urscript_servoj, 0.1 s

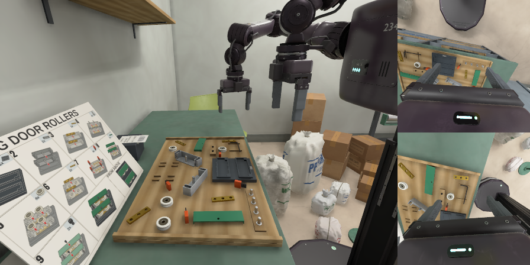R joints 125 59 -126 114 -79 14 41, 436 -291 997, 0 0 -100, -98 -18 0, 110. L joints 159 8 -137 122 -28 43 -160, 376 45 1078, 0 0 -100, 0 100 0, 110. Torso joints 741. Base. Camera 616 544 1221, -3 -93 -36, -100 5 -4
servoj([2.1865, 1.0247, -2.1961, 1.9840, -1.3741, 0.2436, 0.7070]) # right
rq_move(0) # right
servoj([2.7679, 0.1309, -2.3917, 2.1356, -0.4801, 0.7497, -2.7912]) # left
rq_move(0) # left
set_torso([0.741])
set_base([0.000, 0.000, 0.0000])

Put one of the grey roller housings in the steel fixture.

servoj([2.1922, 1.0326, -2.1949, 1.9953, -1.3778, 0.2417, 0.7107]) # right
servoj([2.7750, 0.1351, -2.3865, 2.1446, -0.4813, 0.7486, -2.7858]) # left
set_base([0.041, -0.010, -0.0482])
